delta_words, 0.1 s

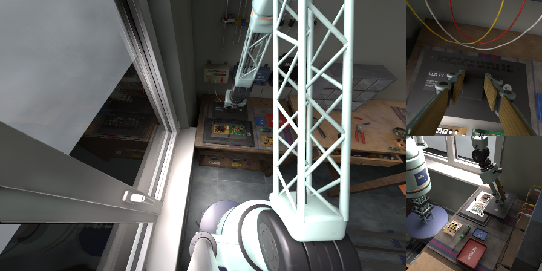R 206 744 741, 5 86 51, 100 0 -9, 47. Camera 882, 0 84 54, 100 0 0

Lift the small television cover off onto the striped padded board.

R right 4 down 15 away 41 tipaway 1 close 10
